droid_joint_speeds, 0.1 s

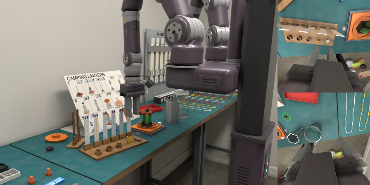R joints 43 19 26 104 0 32 -43, 323 -433 254, 0 0 -100, 0 -100 0, 94. L joints -10 26 40 119 -7 -5 2, 299 144 135, 0 -1 -100, -25 -97 1, 30. Torso joints 809. Base. Camera -304 978 407, 56 -81 -18, -82 -57 2

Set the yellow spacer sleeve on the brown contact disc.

[0.00, 0.00, -0.01, 0.00, 0.00, 0.01, 0.00, 0.00, 0.22, 0.47, -0.08, -0.09, 0.03, -0.30, -0.25, 0.69, -0.004, 0.000, 0.000, 0.00]
